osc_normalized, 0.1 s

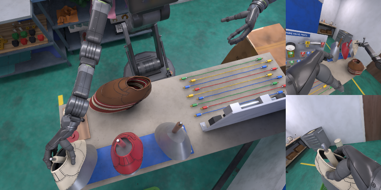R 696 -605 300, 87 -6 -50, -6 -100 1, 60, tips 17 12 125, 21 85 126, 5 89 126, -12 91 122, -28 87 109. L 392 217 379, -19 -83 -53, -96 26 -7, 96, tips 16 12 123, 21 -102 125, 3 -106 126, -13 -107 122, -27 -102 104. Base. Camera 808 -312 993, -37 10 -92, 33 94 -2

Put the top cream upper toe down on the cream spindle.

[0.008, 0.004, -0.056, 0.000, 0.000, 0.000, 0.37, 0.000, 0.000, 0.000, 0.000, 0.000, 0.000, 0.000, 0.000, 0.000, 0.000, 0.000, 0.000, 0.000, 0.000, 0.000, 0.000, 0.000, 0.000, 0.000, 0.000, 0.000, -1.00, 0.000, 0.000, 0.000, 0.000, 0.000, 0.000, 0.000, 0.000, 0.000, 0.000, 0.000, 0.000, 0.000, 0.000, 0.000, 0.000, 0.000, 0.000]
